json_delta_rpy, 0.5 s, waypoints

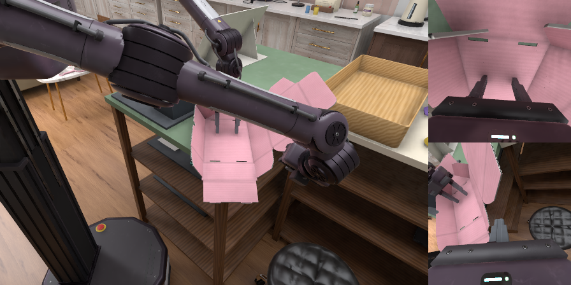R 652 -133 77, -2 70 -72, 83 -39 -40, 0. L 514 127 17, -2 -26 -97, 100 -6 0, 55. Base. Camera 417 -625 544, 6 79 -61, 100 -6 1

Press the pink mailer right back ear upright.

{"right": {"position": {"x": -42.0, "y": 37.6, "z": -50.6}, "rotation": {"roll": -0.9, "pitch": -0.3, "yaw": -0.2}}, "left": {"position": {"x": -0.9, "y": 0.7, "z": -7.7}, "rotation": {"roll": 0.1, "pitch": 0.1, "yaw": 0.0}}, "base": {"forward": 0.2, "left": -0.1, "turn_left": 0.0}}
